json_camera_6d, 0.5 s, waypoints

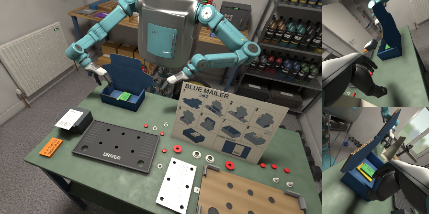R -329 -132 983, 4 73 68, 95 19 -26, 41, tips 15 19 124, 22 75 125, 4 75 125. L 51 -80 932, -20 73 66, 92 -9 37, 62, tips 15 -8 124, 21 -85 126, 3 -85 126. Base. Camera 1540, 6 -71 -70
{"right": {"position": [-0.329, -0.132, 0.983], "rotation": [0.317, -0.658, 0.683, 0.948, 0.188, -0.258], "gripper": 0.041, "thumb": [0.015, 0.019, 0.124], "index": [0.022, 0.075, 0.125], "middle": [0.004, 0.075, 0.125]}, "left": {"position": [0.051, -0.080, 0.932], "rotation": [-0.331, -0.681, 0.653, 0.923, -0.090, 0.373], "gripper": 0.062, "thumb": [0.015, -0.008, 0.124], "index": [0.021, -0.085, 0.126], "middle": [0.003, -0.085, 0.126]}, "base": [0.000, 0.000, 0.000]}

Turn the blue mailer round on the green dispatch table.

{"right": {"position": [-0.332, -0.111, 1.004], "rotation": [0.318, -0.658, 0.683, 0.947, 0.189, -0.259], "gripper": 0.032, "thumb": [0.015, 0.025, 0.124], "index": [0.022, 0.070, 0.125], "middle": [0.004, 0.071, 0.125]}, "left": {"position": [0.051, -0.079, 0.933], "rotation": [-0.331, -0.681, 0.653, 0.924, -0.095, 0.370], "gripper": 0.062, "thumb": [0.015, -0.008, 0.124], "index": [0.021, -0.085, 0.126], "middle": [0.004, -0.085, 0.126]}, "base": [0.000, 0.000, 0.000]}
